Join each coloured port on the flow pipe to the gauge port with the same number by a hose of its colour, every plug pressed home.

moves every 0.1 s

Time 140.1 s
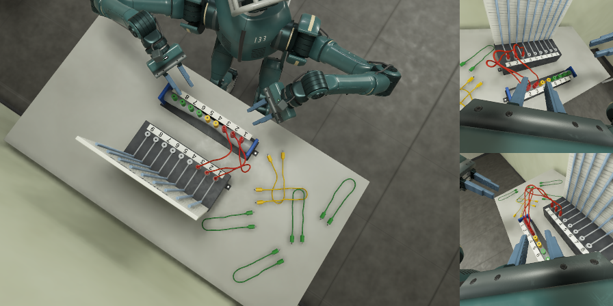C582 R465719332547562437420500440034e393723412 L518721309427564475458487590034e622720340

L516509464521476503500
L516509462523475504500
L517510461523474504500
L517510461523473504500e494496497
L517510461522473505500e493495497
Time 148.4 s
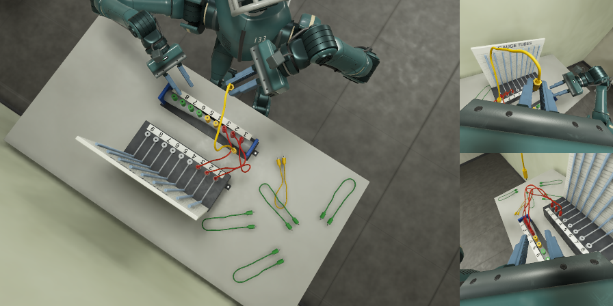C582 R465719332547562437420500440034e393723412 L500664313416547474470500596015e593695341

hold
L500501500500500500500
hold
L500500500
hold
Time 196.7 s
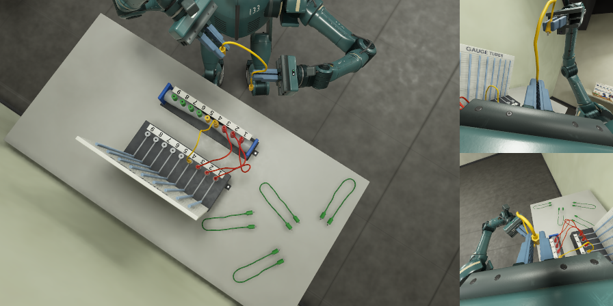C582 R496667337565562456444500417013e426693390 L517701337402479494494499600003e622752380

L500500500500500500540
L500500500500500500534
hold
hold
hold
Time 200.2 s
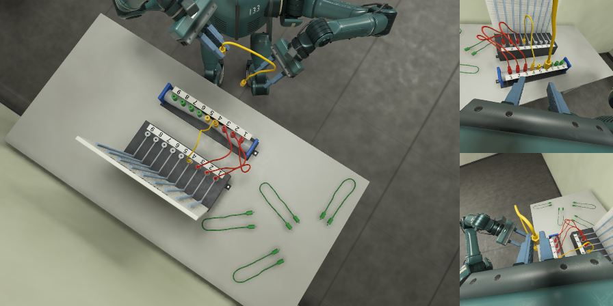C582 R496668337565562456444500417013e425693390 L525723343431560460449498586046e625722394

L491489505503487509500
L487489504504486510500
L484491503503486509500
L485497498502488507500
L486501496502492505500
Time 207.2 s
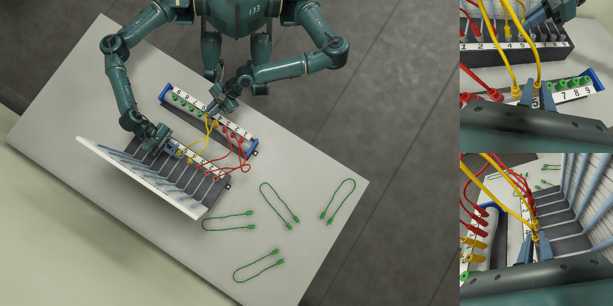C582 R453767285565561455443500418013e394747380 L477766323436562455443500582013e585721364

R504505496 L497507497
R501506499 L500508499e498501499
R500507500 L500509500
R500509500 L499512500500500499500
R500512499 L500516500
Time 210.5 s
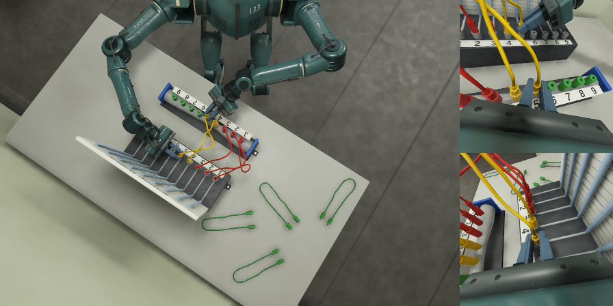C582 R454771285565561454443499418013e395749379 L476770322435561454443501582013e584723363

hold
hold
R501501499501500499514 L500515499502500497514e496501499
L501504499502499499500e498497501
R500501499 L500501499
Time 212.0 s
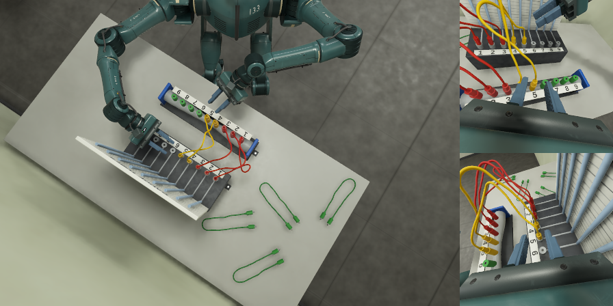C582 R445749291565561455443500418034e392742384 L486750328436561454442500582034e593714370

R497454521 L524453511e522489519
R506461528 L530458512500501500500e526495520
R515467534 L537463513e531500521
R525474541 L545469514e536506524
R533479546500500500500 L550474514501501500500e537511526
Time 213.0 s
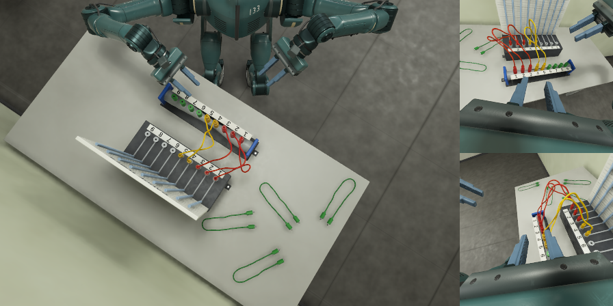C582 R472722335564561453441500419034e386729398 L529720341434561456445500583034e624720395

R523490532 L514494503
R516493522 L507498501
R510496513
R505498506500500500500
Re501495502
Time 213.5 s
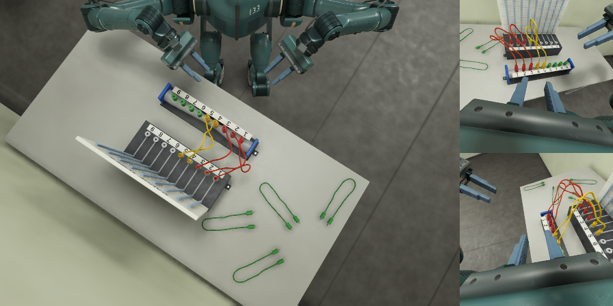C582 R479719344563562453440500420034e387725398 L532719342434562457445499584034e626721397

hold
hold
B501501500
B507505496
B518511489
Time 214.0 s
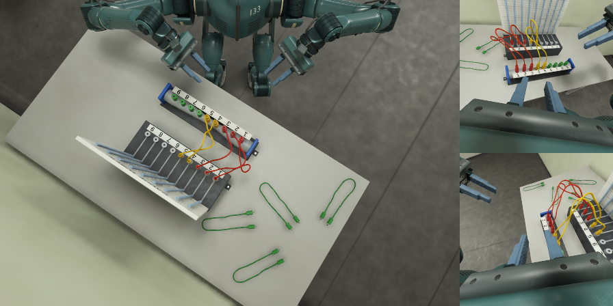C582 R479719342563561452440500420034e387724398 L532719340434562457446500584034e627721395

B531519481
L500501498500500500500 B540525475
B546528471
B547529470
B544527472
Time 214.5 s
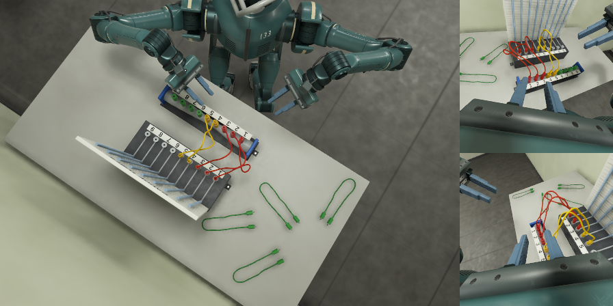C582 R482719322558562446432500427034e396724388 L534719314430562464454500589034e634721362

B537523477
B526516484
B513508492
hold
hold
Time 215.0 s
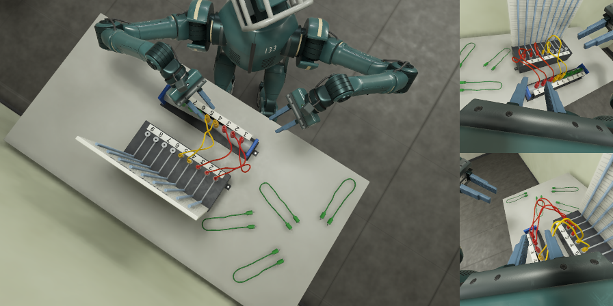C582 R482719313556562444429500429034e400724381 L534719304428562467458500591034e636721343

L500500500
R500500499
hold
hold
hold
L501504497501502498500
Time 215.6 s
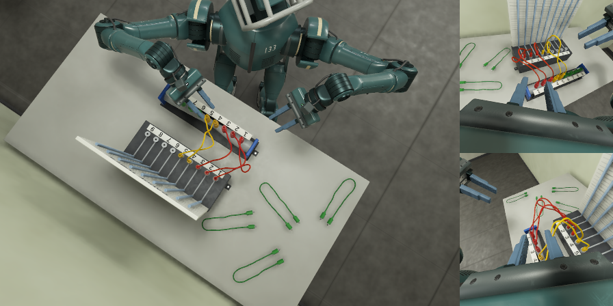C582 R482719313556561444429500429034e400724381 L534719304429562467458500591034e636721344

L503508493502505495500
L506515487503509491500
L510521481503513487500
L513529473504517483500
L516534468504520479500
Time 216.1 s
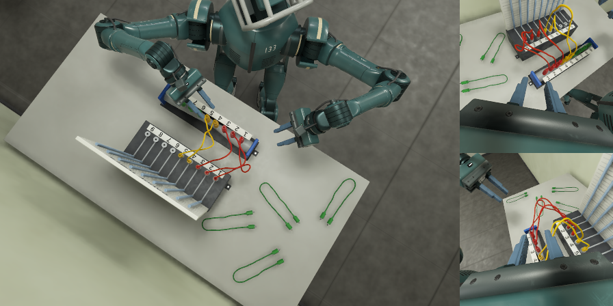C582 R482719313556562444429500429034e400724381 L539730293440579487481501598034e630722337

L518536465503522477500
L520537463501524475500
L520538462499524475500
L521537460497523475500e461497480
L521536458494523475500
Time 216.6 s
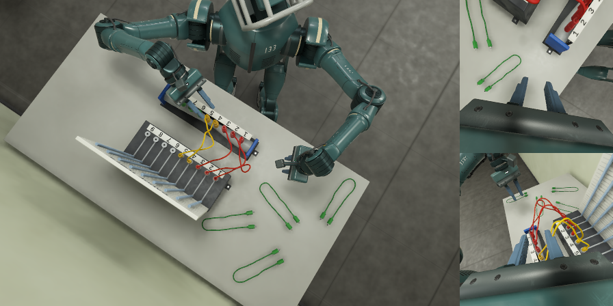C582 R482719313556562444429500429034e400724381 L550751272481598505525500597034e610721323

L521534458491523476500
L521535456489524477500
L521535454487524478500
L519533454486523480500
L517533454485522481500
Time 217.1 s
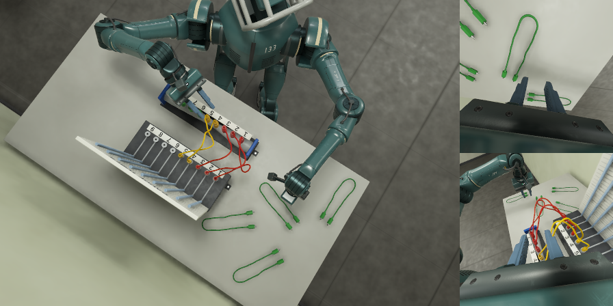C582 R482719313556562444429500429034e400724381 L561769248519597483564500577034e596726317

L513534456486519484500
L510533459488515489500
L506529466491510493500
L503525473494506496500
L500518482496504498500
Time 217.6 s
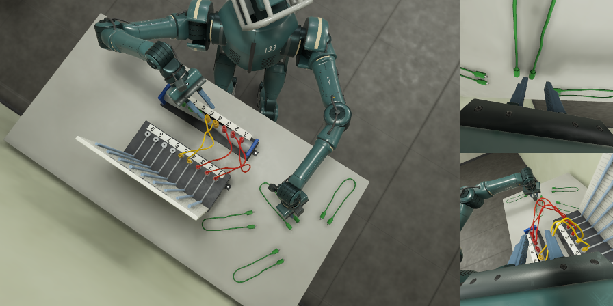C582 R482719313556562444429500429034e400724381 L565786230529589464578499562034e590735313

L500512490
L499505495
hold
hold
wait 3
L500499500
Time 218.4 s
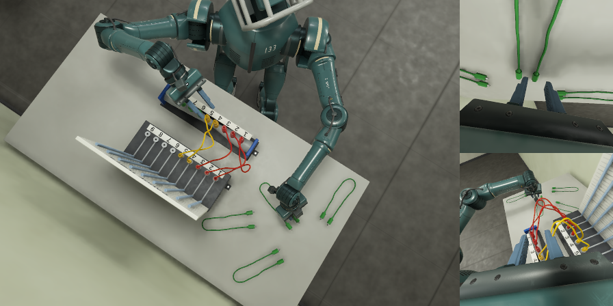C582 R482719313556562444429500429034e400724381 L564788228529588463579500561034e588737312

hold
hold
hold
L501504498
L503508495
L505513492
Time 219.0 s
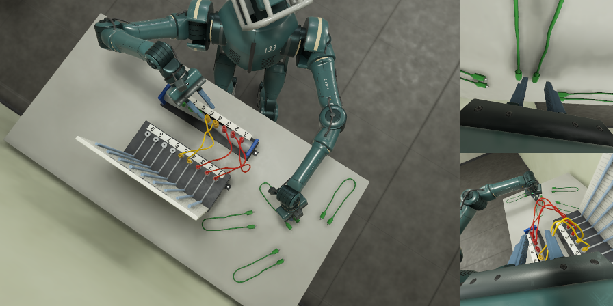C582 R482719313556562444429500429034e400724381 L565790227529588463579500561034e588738312

L507516491
L506517492
L505514493
L503510495499499500500
L502506497
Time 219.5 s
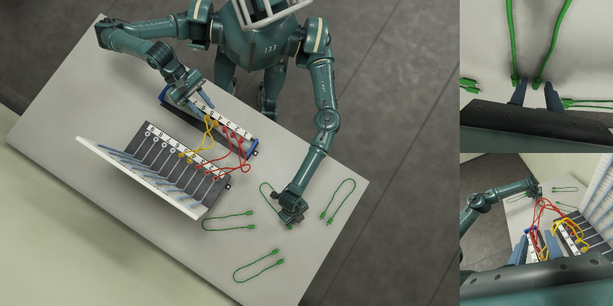C582 R482719313556562444429500429034e400724381 L568797223529588463578500562034e585743311

L501503499500500500500
hold
hold
L501501500500500500466
hold
hold
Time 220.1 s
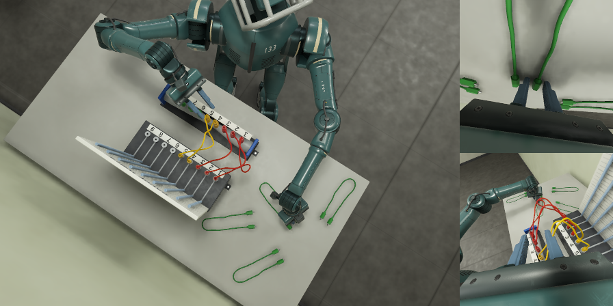C582 R482719313556561444429500429034e400724381 L568797223529588462579501562023e585744311

L501501500
hold
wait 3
L500498500
L500495500
L499488501500499502500
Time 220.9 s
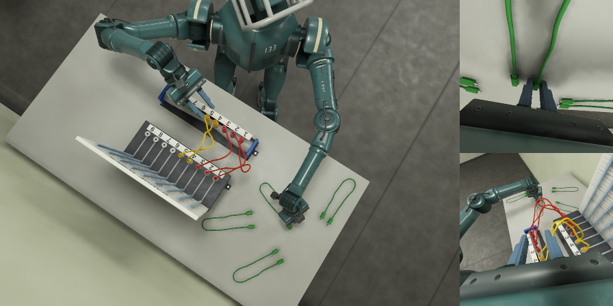C582 R482719313556562444429500429034e400724381 L568796223529588463579500562015e585743311

L497483503499497504500
L496478505498494507500
L495474507498492510500
L493469509498490513500
L492464511497488516500
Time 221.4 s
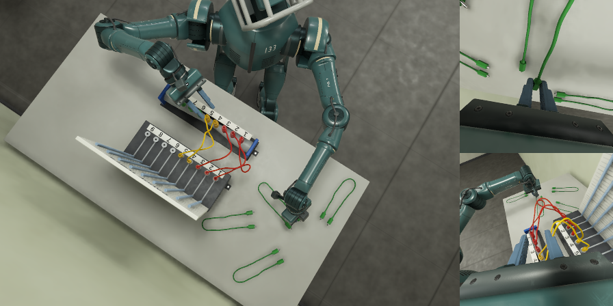C582 R482719313556561444429500429034e400724381 L566784226520591463570514570015e591737313

L489458514497485519500
L488454517498483522500
L485452518498481524500e521479513
L485451520498480526500
L484450521500479526500
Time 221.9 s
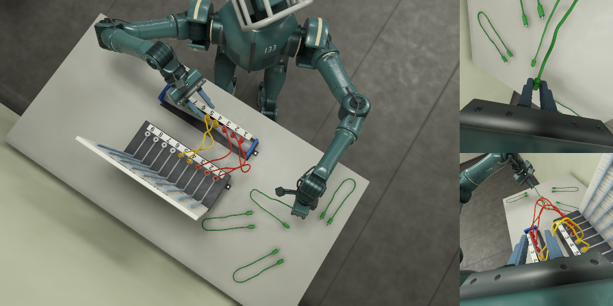C582 R482719313556561444429500429034e400724381 L559758236493592460531540586015e603726318

L484450521501479526500
L483448523502480525500
L483447525503482525500
L482447527504484524500
L481449528504486522500
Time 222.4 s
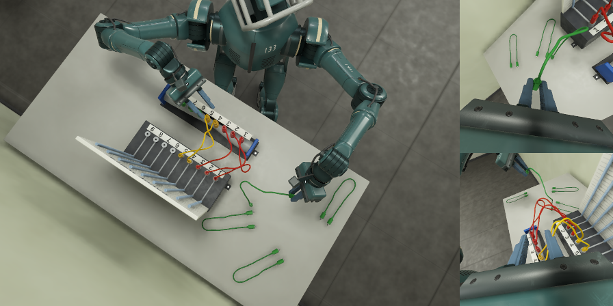C582 R482719313556561444429500429034e400724381 L550730249466584457480538590015e610718325

L480450530504488521500
L480450532505490521500e507485513
L479452534505492519500
L478453536504495517500
L477454536504497516500
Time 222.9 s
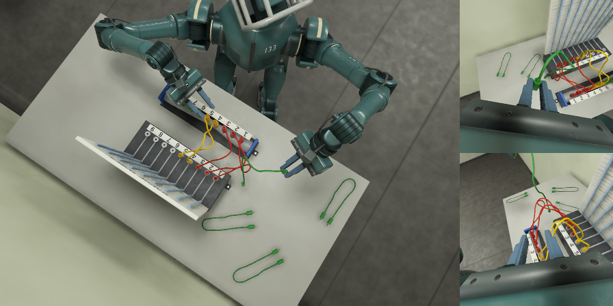C582 R482719313556561444429500429034e400724381 L538703268444571456454518587015e613711331

L478454537503499515500
L478456538502501513500
L478456538501502512500
L480460534500502510500
L482464530500502509500
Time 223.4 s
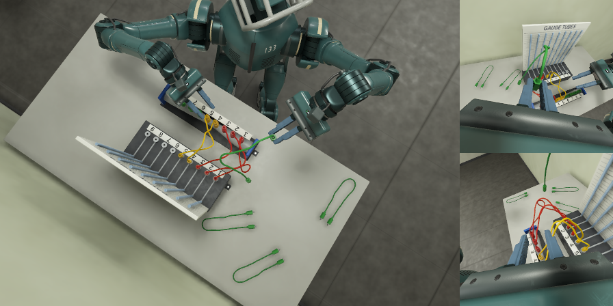C582 R482719313556562444429500429034e400724381 L527679288429557460453503588015e611703336

L484468526499503508500
L487473522499503506500
L490479518499502504500
L492484514499502504500e497492507
L494489509499502503500e499495505
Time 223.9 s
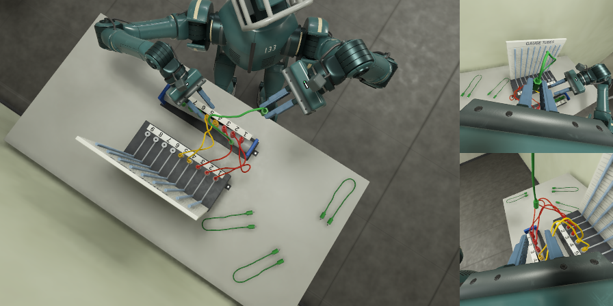C582 R482719313556561444429500429034e400724381 L520666300421549462457499590015e607698339

L497493505
hold
L500499501499500500500
hold
L500500500
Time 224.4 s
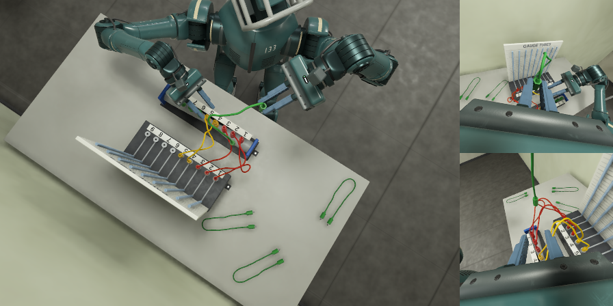C582 R482719313556562444429500429034e400724381 L519664301420547462458500591015e606697340

hold
hold
hold
L500501500
hold
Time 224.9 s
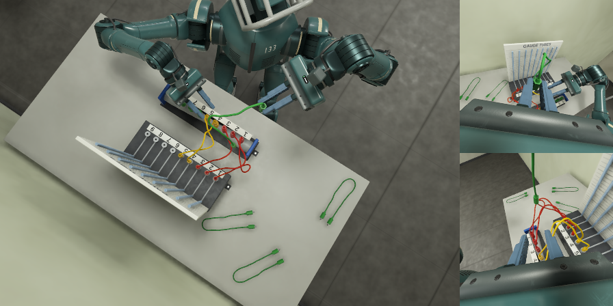C582 R482719313556562444429500429034e400724381 L519664301420547462458500591015e607697340

hold
hold
hold
hold
hold
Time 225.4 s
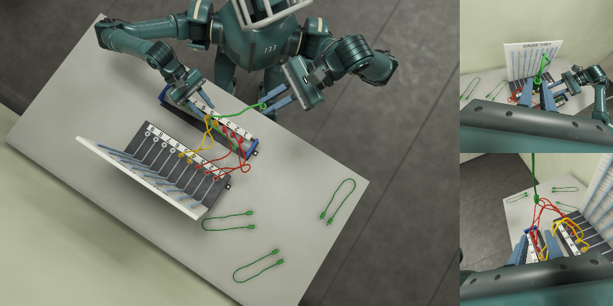C582 R482719313556562444429500429034e400724381 L519664301420547462458500591015e607697340

hold
hold
hold
hold
hold
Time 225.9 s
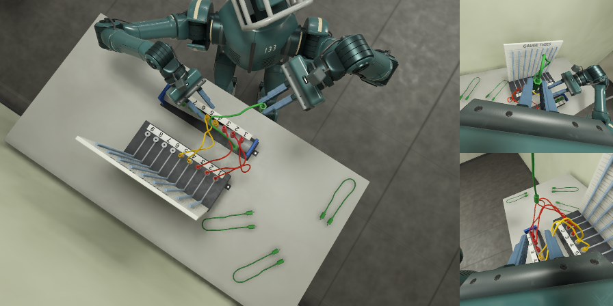C582 R482719313556562444429500429034e400724381 L519664301420547462458500591015e607697340

hold
hold
hold
hold
B499499501
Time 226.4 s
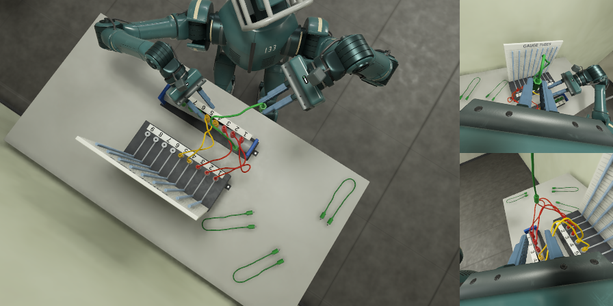C582 R482719313556562444429500429034e400724381 L519664301420547462458500591015e607697340

B494495503
B486489508
B477481514
B469475519
B463470522
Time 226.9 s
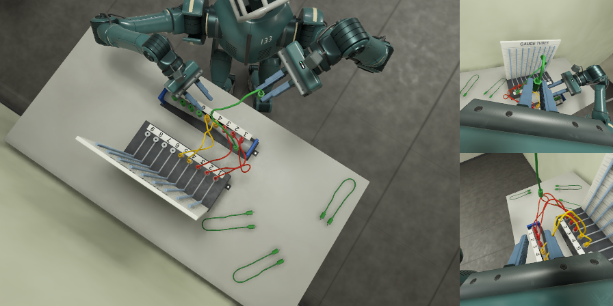C582 R480719321558562447432500427034e395724387 L518664311422547460454500589015e603697353

B460467524
B460466524
B461467524
B465470522
B471476517
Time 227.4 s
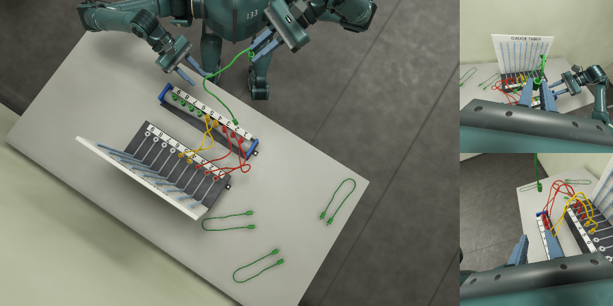C582 R474719342562561452439500421034e383724399 L512664335426547452446501584015e594697384

B478482513
B487490508
hold
hold
hold
